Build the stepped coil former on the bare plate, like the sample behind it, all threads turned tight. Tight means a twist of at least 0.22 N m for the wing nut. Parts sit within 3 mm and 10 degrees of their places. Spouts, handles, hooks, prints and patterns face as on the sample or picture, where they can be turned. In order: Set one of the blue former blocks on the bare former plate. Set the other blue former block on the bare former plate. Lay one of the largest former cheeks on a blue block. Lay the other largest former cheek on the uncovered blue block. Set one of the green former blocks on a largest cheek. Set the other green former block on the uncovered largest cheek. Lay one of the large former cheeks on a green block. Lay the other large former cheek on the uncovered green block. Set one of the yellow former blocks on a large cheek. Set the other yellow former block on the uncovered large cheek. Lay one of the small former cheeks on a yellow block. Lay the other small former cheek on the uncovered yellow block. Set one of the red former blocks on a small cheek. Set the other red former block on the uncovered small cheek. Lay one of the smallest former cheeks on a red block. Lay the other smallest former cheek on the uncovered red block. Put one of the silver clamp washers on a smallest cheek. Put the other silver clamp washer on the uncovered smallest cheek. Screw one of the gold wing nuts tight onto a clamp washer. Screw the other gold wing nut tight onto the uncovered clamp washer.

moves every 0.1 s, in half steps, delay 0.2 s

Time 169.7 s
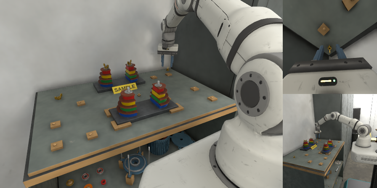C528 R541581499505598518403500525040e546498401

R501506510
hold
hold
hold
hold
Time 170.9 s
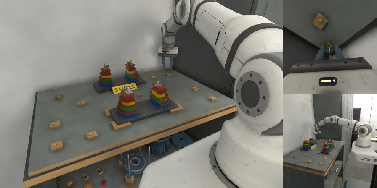C528 R543585503505598519404500528032e546504402

R500510500
hold
hold
R500502500500498500475
hold
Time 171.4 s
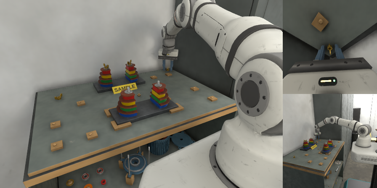C528 R543588503506598519404500528033e546505403

hold
hold
hold
hold
R499498498
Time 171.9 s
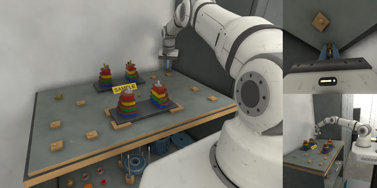C528 R543588503505598519404500527016e546505403

R498490494
R496478480
R492464460500498500500
R485456431500496500500
R480452406500494500500
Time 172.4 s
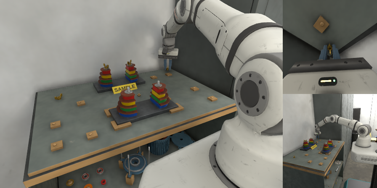C528 R542584499505598520403500526016e546496400

R476450389497494500500
R474452380497492500500
R472456379497492500500
R473456376498492501500
R473458376498492501500
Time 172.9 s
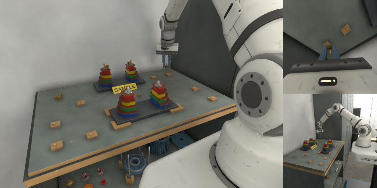C528 R536573474504598520402500520016e544470386

R474460375499492498500
R471462374499492498500
R471462374497492500500
R471464374497492500500
R473466376498494501500
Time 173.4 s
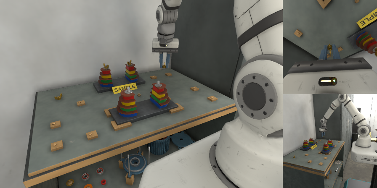C528 R527562437503598521401500513016e542444358

R472468379498494501500
R475468385497492500500
R477474396499492498500
R480480412
R485486434497496500500
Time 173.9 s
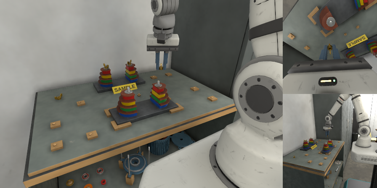C528 R520554406501598521400500506016e544433332

R489490454
R492496472498498501500
R495498485
hold
hold
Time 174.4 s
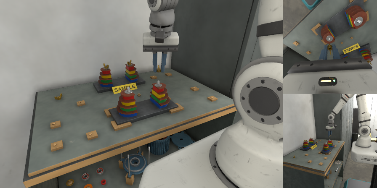C528 R517552395500598520400500504016e547431323

hold
hold
R500500500
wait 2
R500506500
R500514500
R502528499
R502536499
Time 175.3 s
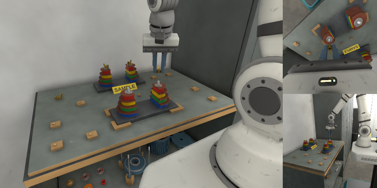C528 R517553395500598520400500504016e546431324

R500530500
R500522500
R502514499
R500510500
R500506500
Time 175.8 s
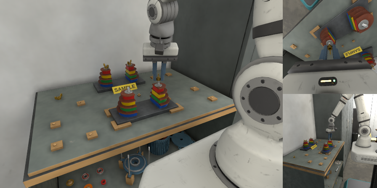C528 R517560394500598520400500504016e543432329

R500504500
hold
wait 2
R500502500
R500504500
R500508500
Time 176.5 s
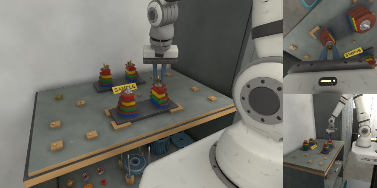C528 R517561394500598520400500504016e543433331

R500512500
R500510500
R500506500500504500500
R500504500500520500500
R500504500499540498500
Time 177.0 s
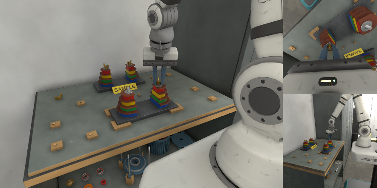C528 R517563394500598520400500504016e542433332

R500504500499564498500
R500504500500584500500
R500504500500594500500
R500504500500596500500
R500504500502594499500
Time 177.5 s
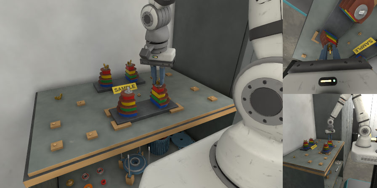C528 R517563394509598518411500546016e540434334

R500504500502594499500
R500504500500596500500
R500504500500592500500
R500504500500574500500
R500504500502550499500
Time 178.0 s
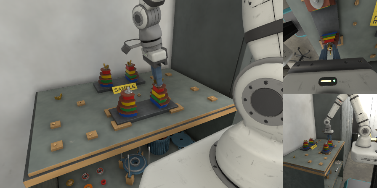C528 R518563394520598503485500599016e536437340

R500504500502526499500
hold
hold
R500504500498500501530
R500502500
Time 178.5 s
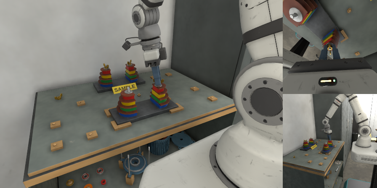C528 R518563394520598497516500599016e535438342

hold
R500500500
R505500493501500504500
R511500485502500509500
R523500478502496511500
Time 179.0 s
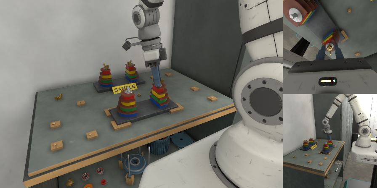C528 R518564394519598497516500599040e536437342

R529500475502490514500
R522500468502488514500
R509500461500488513500
R489498462500486513500
R470498468500486513500
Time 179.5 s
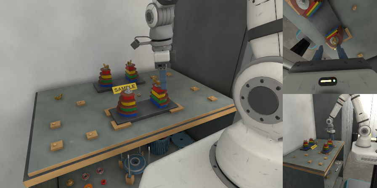C528 R523564389509600499510500599046e541434336

R456500485501486510500
R452500502500488506500
R459500522498488501500
R476500534500486500500
R501500541500486500500
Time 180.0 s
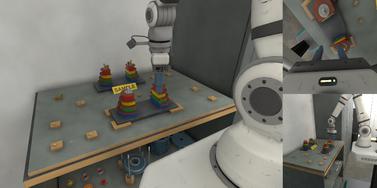C528 R515564383500600500498500600046e541433332

R521500540501486502500
R542500530501488502500
R553500515500488500500
R553500494500488500500
R544500478500486500500
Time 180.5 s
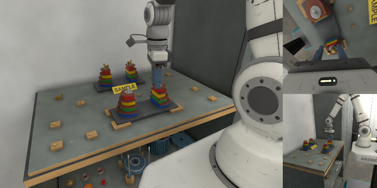C528 R518564392500600500485500599046e542435337

R524498464500486500500
R503498461499488498500
R480500462499488498500
R462500472500488500500
R454500489500488500500
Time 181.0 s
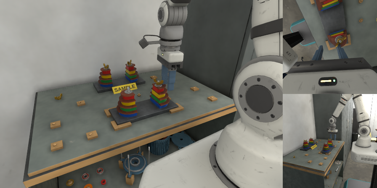C528 R524564385500600500474500596046e545433332

R454500505500486500500
R468500525500486500500
R486500539500486500500
R509500545500488500500
R529500543500488500500
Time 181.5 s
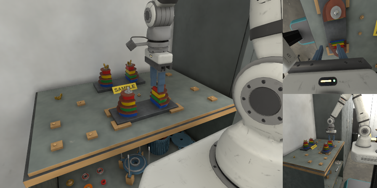C528 R515564386500600500462500593045e540434335

R546500529501488502500
R553500513501486502500
R548498491500486500500
R534498476500488500500
R513500463500488500500
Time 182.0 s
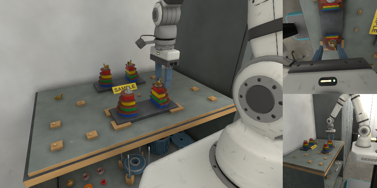C528 R524564393500600500451500587046e544434337

R493500456499488498500
R472500461499486498500
R461500473500486500500
R457500492500486500500
R461498513500488500500
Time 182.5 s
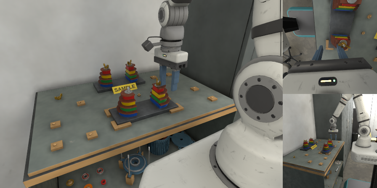C528 R523564384500600500441500581046e544433331

R476500534500488500500
R494500545500488500500
R515500548498486501500
R535500544498486501500
R546500529501488502500
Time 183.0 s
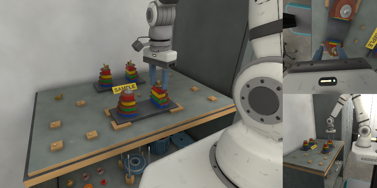C528 R517564389501600500433500574045e541434336

R548500509503488500500
R539500485502488499500
R526498469500486500500
R508498457499486498500
R487500454499488498500
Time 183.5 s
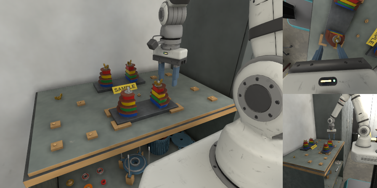C528 R528564393500600500424500565046e546434336

R466500463500488500500
R459500477500486500500
R459500501500486500500
R467500523500488500500
R481500543498488501500
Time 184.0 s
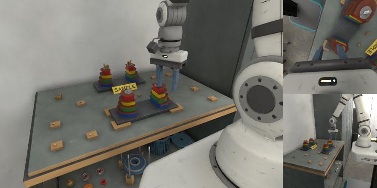C528 R523564385500600500417500556046e544433332

R496500551498484501500
R499500545501466502500
R497500534501450502500
R495500512500446500500
R493500498500452500500
